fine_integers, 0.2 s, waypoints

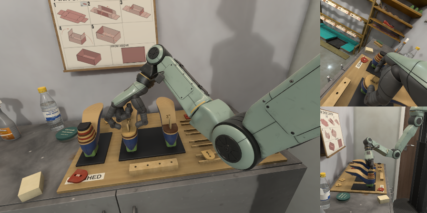R 601 178 128, -16 9 -98, 38 93 2, 30, tips 23 23 129, 22 89 131, 8 54 76, -14 51 68. Base. Camera 144 282 423, 80 -41 -43, -47 -88 -5
60137,17807,12756,-5635,-29075,-845,2975,2272,2279,12944,2203,8888,13124,837,5440,7606,-1379,5144,6776,0,0,0

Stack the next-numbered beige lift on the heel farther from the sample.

60146,17817,12711,-5630,-29062,-843,3694,1919,1573,14005,1998,9453,13983,837,5229,8485,-1378,5025,7403,10,0,-1
